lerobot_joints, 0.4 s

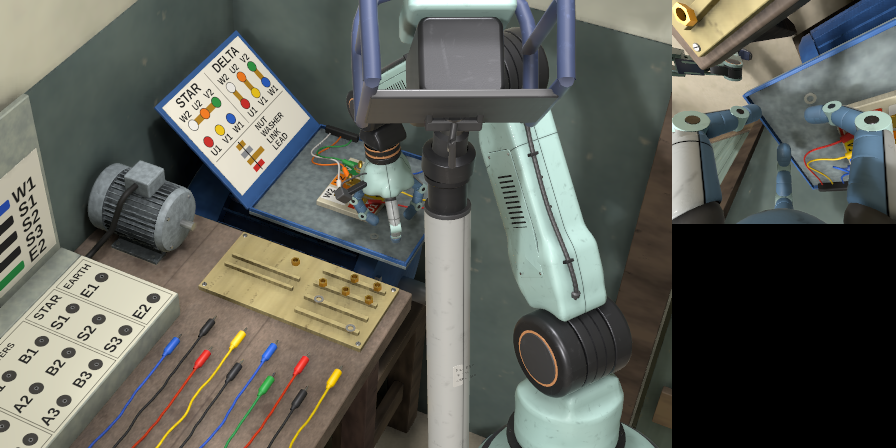R joints -9 22 103 -9 53 31, 429 46 41, -12 -11 -99, 96 -28 -8, 52, tips 0 -36 139, 29 16 136, -29 17 136. Torso joints 166. Base. Camera -847 685 1344, 68 -28 -67, -37 -93 2
{"j1.pos": -9.0, "j2.pos": 21.5, "j3.pos": 102.8, "j4.pos": -8.9, "j5.pos": 52.9, "j6.pos": 30.8, "grip.pos": 37, "thumb_x.pos": 0.0, "thumb_y.pos": -35.8, "thumb_z.pos": 139.5, "index_x.pos": 29.0, "index_y.pos": 16.5, "index_z.pos": 136.1, "middle_x.pos": -29.0, "middle_y.pos": 16.7, "middle_z.pos": 135.9, "t1.pos": 165.8, "forward.pos": 0.0, "left.pos": 0.0, "turn_left.pos": 0.0}

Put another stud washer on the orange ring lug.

{"j1.pos": -9.5, "j2.pos": 22.9, "j3.pos": 101.1, "j4.pos": -5.3, "j5.pos": 48.2, "j6.pos": 24.3, "grip.pos": 23, "thumb_x.pos": 0.0, "thumb_y.pos": -26.0, "thumb_z.pos": 133.0, "index_x.pos": 19.4, "index_y.pos": 11.3, "index_z.pos": 133.0, "middle_x.pos": -19.7, "middle_y.pos": 11.0, "middle_z.pos": 132.9, "t1.pos": 165.8, "forward.pos": 0.0, "left.pos": 0.0, "turn_left.pos": 0.0}
